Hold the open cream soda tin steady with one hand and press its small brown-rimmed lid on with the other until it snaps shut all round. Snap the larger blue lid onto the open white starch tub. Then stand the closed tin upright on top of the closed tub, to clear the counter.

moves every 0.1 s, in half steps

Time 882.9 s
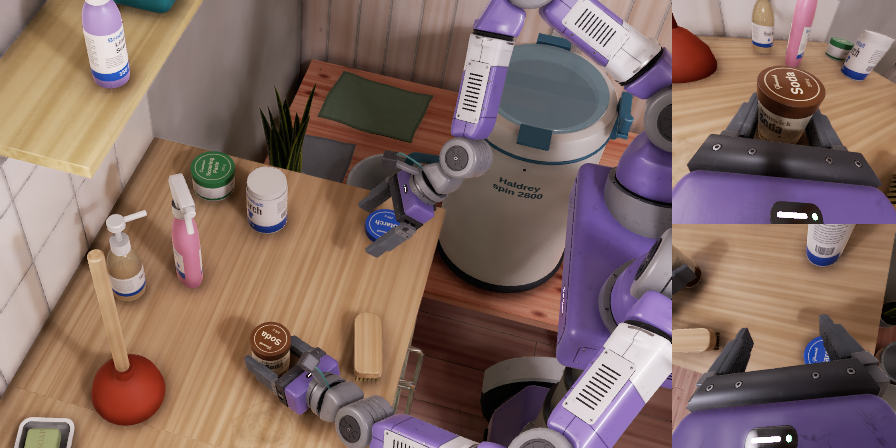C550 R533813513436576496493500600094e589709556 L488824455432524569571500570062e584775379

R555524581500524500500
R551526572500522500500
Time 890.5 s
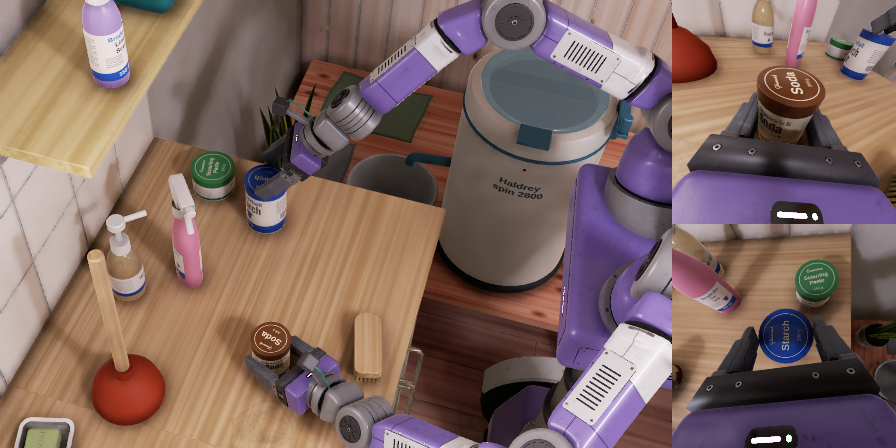C550 R485803532435575504508501600077e581712539 L488824455432524569571500570062e584775379

R504500501
hold
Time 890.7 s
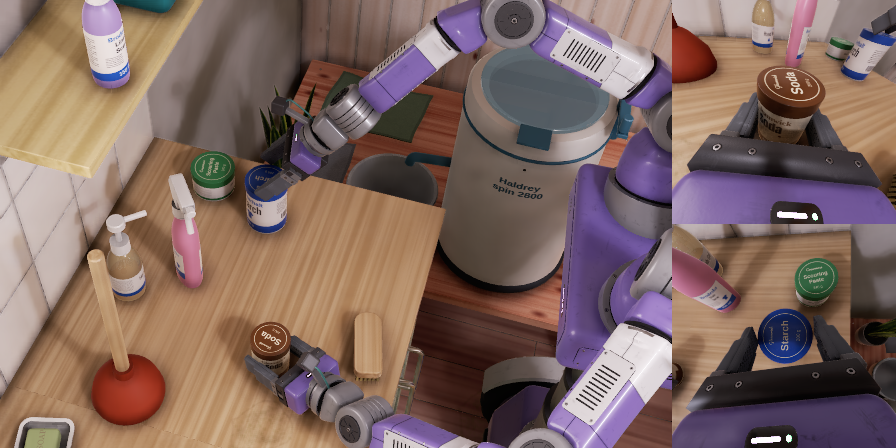C550 R485803532436576505508500600087e581712540 L488824455432524569571500570062e584775379

hold
R502498500 L500498500
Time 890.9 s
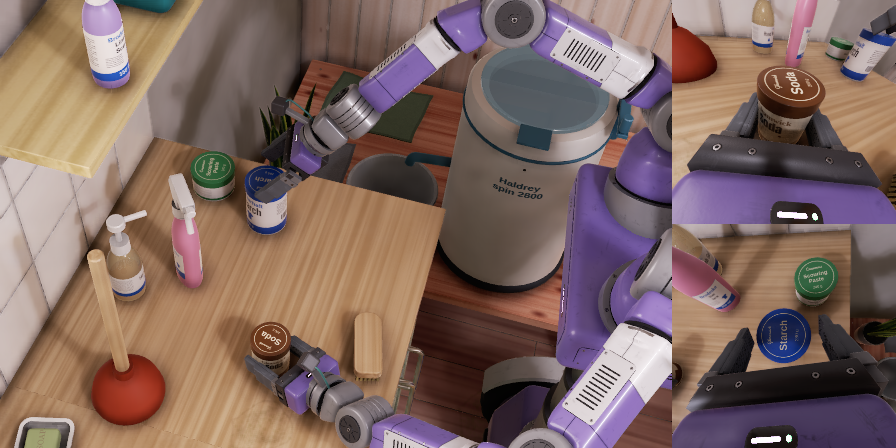C550 R485803532436577505507500600092e581712540 L488824455432524569571500570062e584775379

R509490504 L500486502
R522478511500502500500 L499468504
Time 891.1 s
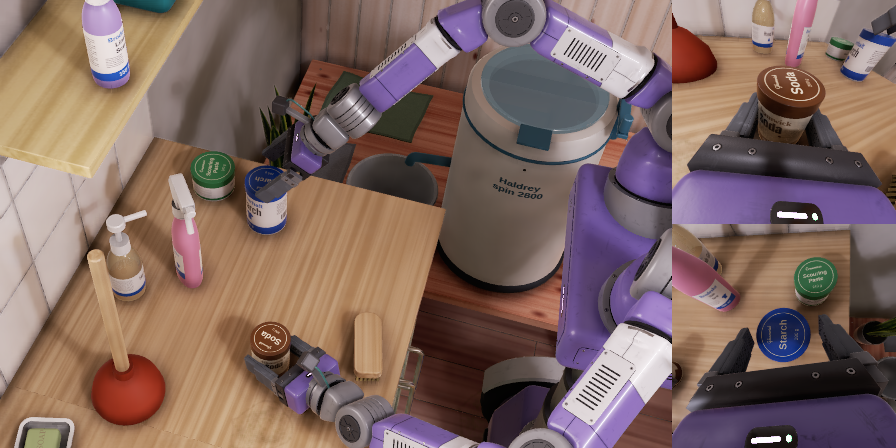C550 R486802533436577505508500600092e581711540 L488823455432525569571500570062e584774379

R541468529500506500500 L499442514
R559464549500512500500 L500422531500498500500
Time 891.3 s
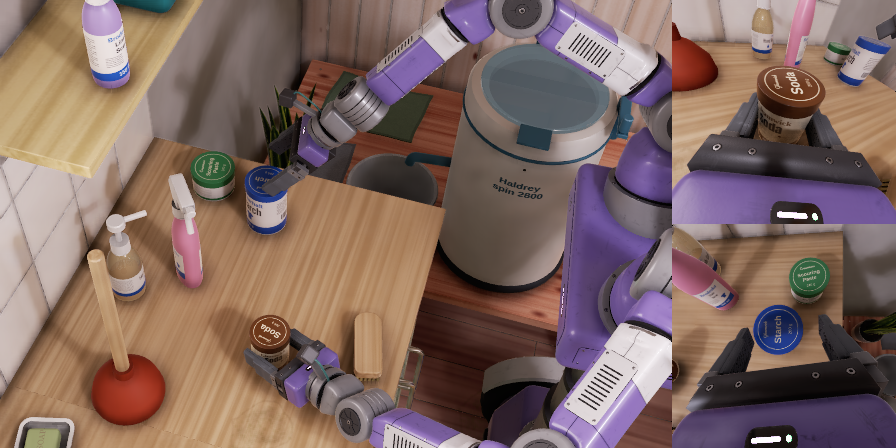C550 R488800534436577506509500600092e584706540 L488819456432525569571500570062e584772378

R568468567500514500500 L498418551500496500500
R572476578500516500500 L498424569502496502500
